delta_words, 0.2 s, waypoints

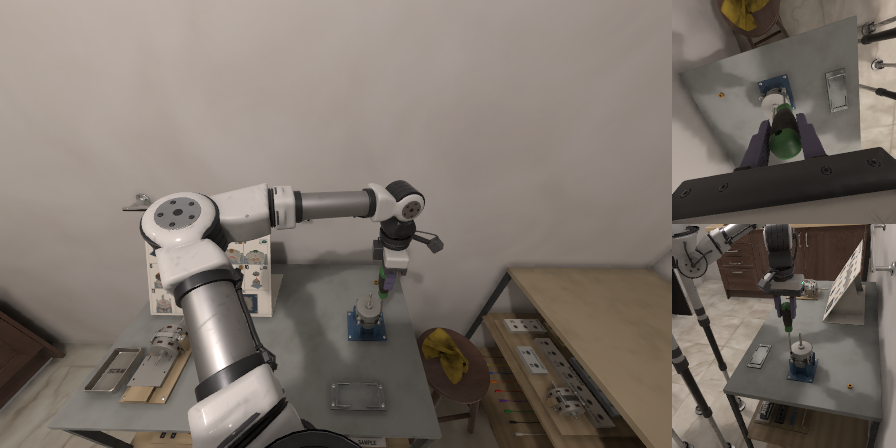R 129 441 378, 0 100 -1, -6 -1 -100, 33. Base. Camera 713, 0 58 81, 100 0 0

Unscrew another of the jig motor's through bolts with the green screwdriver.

R up 10 near 1 cw 2 close 9 B500500500
